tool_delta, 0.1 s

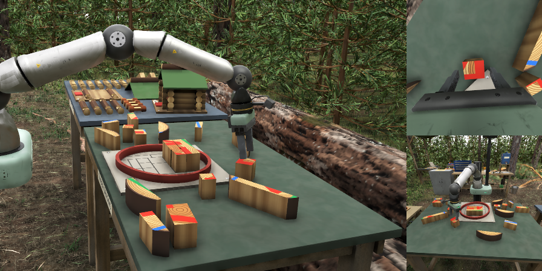R 150 404 1249, 16 98 -6, -34 0 -94, 73. Base. Camera 497, 1 28 96, 100 -4 0

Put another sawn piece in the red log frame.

R496499522500500500500
